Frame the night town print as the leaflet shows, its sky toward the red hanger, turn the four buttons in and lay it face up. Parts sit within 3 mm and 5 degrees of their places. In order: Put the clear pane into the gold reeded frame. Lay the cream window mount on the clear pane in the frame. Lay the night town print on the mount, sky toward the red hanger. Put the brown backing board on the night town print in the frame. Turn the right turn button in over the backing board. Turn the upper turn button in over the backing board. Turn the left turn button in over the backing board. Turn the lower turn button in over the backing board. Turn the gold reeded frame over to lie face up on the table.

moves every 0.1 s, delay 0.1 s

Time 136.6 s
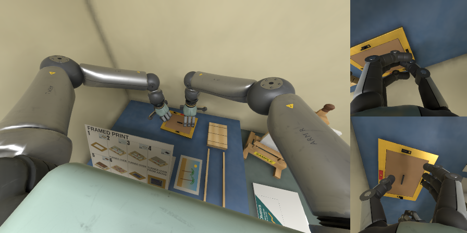C552 R519658363500600500496500400061t500460645i523539646m500539646r477539646e558557307 L476659371506598521428490569000t500492643i523496618m500482628r477495618e409555332 E515552

Li500496497m500498496r500497497
Lt500502500i500498496m500500496r500498496
Rt500496500i500503500m500504500r500504500 Lt500501501m500501496
Rt500492500i500507500m500507500r500507500 Lm500502497
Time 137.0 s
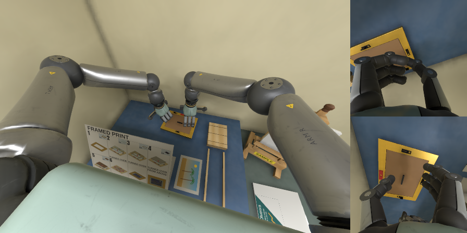C552 R519658363500600500496500400061t500460645i523539646m500539646r477539646e558557307 L476659371506598521428490569000t500501644i523489610m500486612r477489610e409555332 E515552

Rt500490500i500510500m500510500r500510500
Rt500488500i500511500m500511500r500511500 Lm500501499
Rt500488500i500511500m500512500r500512500
Rt500487500i500511500m500512500r500512500 Lt500499501m500501499
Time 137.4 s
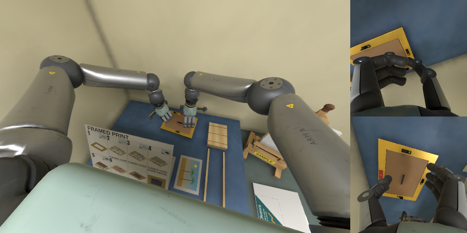C552 R519658363500600500496500400080t500451645i523549646m500548647r477548647e558557307 L476659371506598521428490569000t500501644i523489608m500488609r477489608e409555332 E515552

Rt500488500i500511500m500512500r500511500
Rt500489500i500511500m500511500r500511500
Rt500490500i500511500m500510500r500510500
Rt500487500i500507501m500507501r500507501
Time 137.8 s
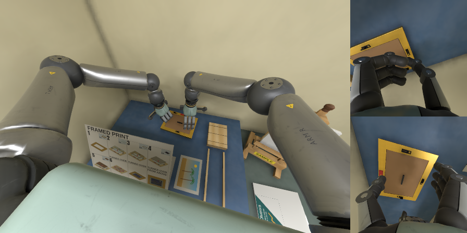C552 R519658363500600500496500400109t500437645i523563647m500563647r477563647e558557307 L476659371506598521428490569000t500500645i523489608m500489608r477489608e409555332 E515552

Ri500506501m500507500r500507500
Rt500494500i500505500
hold
Rr500501500
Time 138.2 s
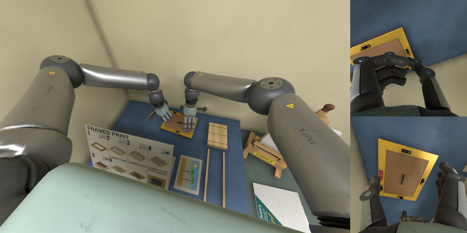C552 R519658363500600500496500400126t500425645i523573647m500573647r477573647e558557307 L476659371506598521428490569000t500500645i523489608m500489608r477489608e409555332 E515552

R500506499500502500500 L500505502499497498500
R499516501500505500500 L499513506498492495500
R499523502500506500500 L498519508497489494500
R499524503500506500500 L498520509496489493500
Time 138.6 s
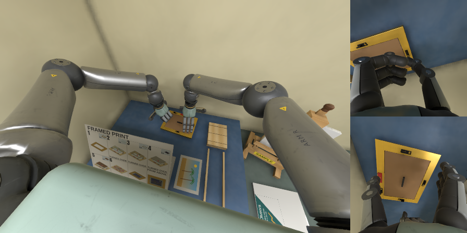C552 R518663364500600500491500400126t500424645i523574647m500574647r477574647e556560307 L476663373509598520422495563000t500500645i523489608m500489608r477489608e409558332 E515552

R499522502500506500500 L499518507496490493500
R499517501500505500500 L499514505497492494500
R500515500500503500500 L500510502499495497500
R501516499 L502508499500498499500
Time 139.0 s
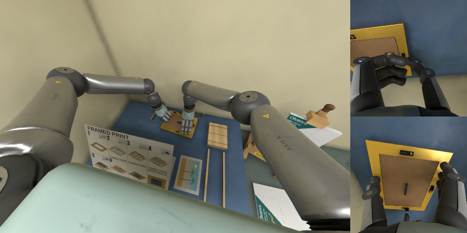C552 R518672366500600499484499401126t500424645i523574647m500574647r477574647e550568306 L475671376516597516415505552000t500500645i523489608m500489608r477489608e407564330 E515552

R501515498 L503505498
R502517496i500499500 L503503499
R500518497 L504502499
R497518498499501500500t500501500i500498501 L506502498
